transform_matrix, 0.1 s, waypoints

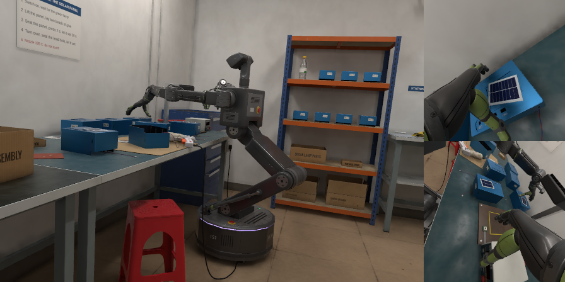R 419 -249 916, -1 0 -100, 17 99 0, 96, tips 15 -12 123, 21 106 124, 4 106 125, -13 107 122, -28 104 102. L 726 217 818, 1 1 -100, -94 -34 -1, 96, tips 15 36 106, 21 -129 107, 4 -130 108, -13 -131 104, -30 -123 86. Base. Camera -972 1796 965, 55 -82 -12, -82 -56 7
right matrix: -0.986 0.168 -0.008 0.419 0.168 0.986 0.004 -0.249 0.008 0.002 -1.000 0.916; gripper: 0.096; thumb: 0.015 -0.012 0.123; index: 0.021 0.106 0.124; middle: 0.004 0.106 0.125; ring: -0.013 0.107 0.122; little: -0.028 0.104 0.102
left matrix: 0.344 -0.939 0.006 0.726 -0.939 -0.344 0.008 0.217 -0.006 -0.009 -1.000 0.818; gripper: 0.096; thumb: 0.015 0.036 0.106; index: 0.021 -0.129 0.107; middle: 0.004 -0.130 0.108; ring: -0.013 -0.131 0.104; little: -0.030 -0.123 0.086
base: 0.000 0.000 0.000

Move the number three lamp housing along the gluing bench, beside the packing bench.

right matrix: -0.986 0.168 -0.005 0.420 0.168 0.986 0.001 -0.248 0.005 0.000 -1.000 0.915
left matrix: 0.345 -0.938 0.009 0.727 -0.939 -0.345 -0.002 0.219 0.005 -0.007 -1.000 0.801; middle: 0.004 -0.131 0.108; ring: -0.013 -0.129 0.106; little: -0.031 -0.124 0.084
